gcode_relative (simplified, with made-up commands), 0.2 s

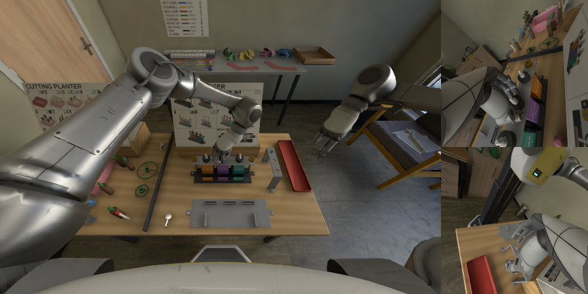R 466 -371 273, -1 0 -100, -64 77 1, 51, tips 13 17 134, 26 84 135, 7 84 136, -11 43 71. L 522 -12 149, 0 0 -100, 64 -77 0, 39, tips 14 -23 134, 26 -78 135, 7 -78 135, -11 -45 68. Base. Head 0 50. Camera 134 -4 685, 64 0 -77, 0 -100 0

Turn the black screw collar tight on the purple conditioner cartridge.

T1 G91 G1 X0.2 Y0.4 Z0.1 A0.0 B0.0 C0.0 S51.4
T2 G91 G1 X-0.5 Y-0.4 Z0.0 A0.0 B0.1 C24.1 S39.1
T2 M100 (index) -1.0 -1.2 0.0
T2 M100 (ring) 0.0 0.3 1.2
